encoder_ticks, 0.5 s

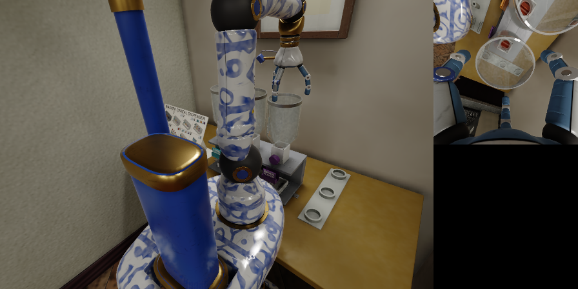R joints 52 -3 55 99 3 82 7, 411 31 459, 0 0 -100, 100 -8 0, 130, tips 0 -73 147, 63 36 147, -63 36 147. Torso joints 579. Base. Camera -323 -253 716, 65 56 -52, 61 -79 -8
2639,2011,2668,3179,2079,2984,2124,130,0,-73,147,63,36,147,-63,36,147,579,0,0,2048

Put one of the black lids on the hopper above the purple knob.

2632,1973,2661,3183,2110,3003,2120,111,0,-62,147,54,31,147,-53,31,147,579,0,0,2048
